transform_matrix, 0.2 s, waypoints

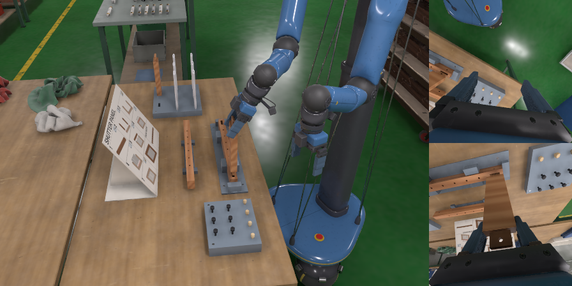R 557 78 255, 46 -19 -87, 37 93 -1, 60. L 435 341 246, 0 0 -100, 0 100 0, 94. Base. Camera 1089 1025 982, -36 -73 -59, -89 46 -2
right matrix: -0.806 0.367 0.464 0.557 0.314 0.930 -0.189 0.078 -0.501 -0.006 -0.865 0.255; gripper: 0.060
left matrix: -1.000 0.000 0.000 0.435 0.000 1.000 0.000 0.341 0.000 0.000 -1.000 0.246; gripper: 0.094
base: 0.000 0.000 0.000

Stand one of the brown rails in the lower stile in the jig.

right matrix: -0.806 0.367 0.465 0.556 0.315 0.930 -0.188 0.078 -0.501 -0.005 -0.865 0.251; gripper: 0.044
left matrix: -1.000 0.000 0.000 0.435 0.000 1.000 0.000 0.340 0.000 0.000 -1.000 0.247
